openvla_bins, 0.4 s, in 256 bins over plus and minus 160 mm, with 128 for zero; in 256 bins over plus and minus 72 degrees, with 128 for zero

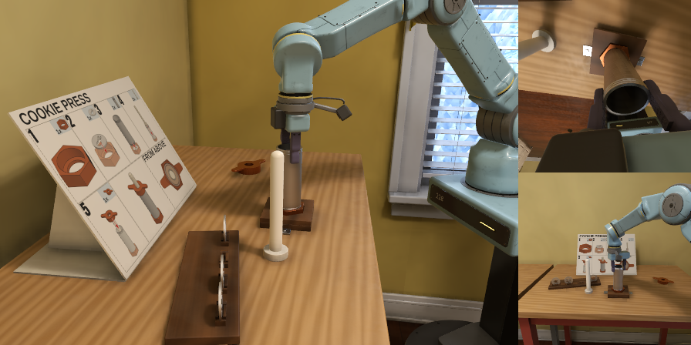R 66 -31 867, 0 94 33, -24 -32 92, 50. Base. Camera 1256, 0 -95 -33

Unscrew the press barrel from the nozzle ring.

140 124 138 128 47 100 144 128 128 128
